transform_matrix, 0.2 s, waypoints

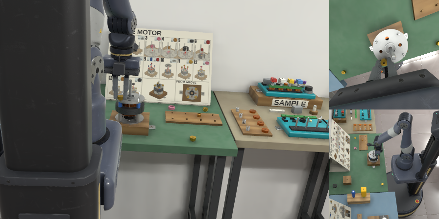R 305 -92 121, 0 0 -100, -10 -100 0, 19. Base. Camera -681 -148 491, 92 -8 -38, -6 -100 7
matrix: 0.995 -0.099 0.001 0.305 -0.099 -0.995 0.000 -0.092 0.001 0.000 -1.000 0.121; gripper: 0.019
base: 0.000 0.000 0.000

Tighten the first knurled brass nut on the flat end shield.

matrix: 0.851 -0.525 0.001 0.305 -0.525 -0.851 0.000 -0.092 0.001 0.000 -1.000 0.122; gripper: 0.000
